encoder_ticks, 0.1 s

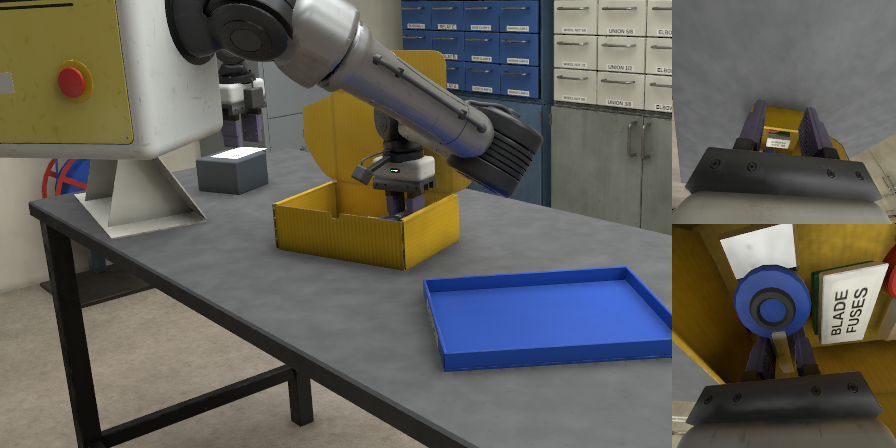R joints 41 40 -54 97 55 -94 58, 505 -251 53, -1 0 -100, 25 97 0, 25. L joints 76 24 -85 91 78 -90 -38, 543 69 181, 0 0 -100, 97 -26 0, 42. Torso joints 383. Base. Camera -908 -695 484, 89 36 -28, 36 -93 -7
2516,2506,1432,3147,2676,982,2712,25,2918,2317,1085,3083,2932,1026,1614,42,383,0,0,2048

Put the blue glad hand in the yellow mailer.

2497,2493,1424,3104,2655,1023,2691,0,2918,2316,1085,3082,2932,1027,1614,42,383,0,0,2048
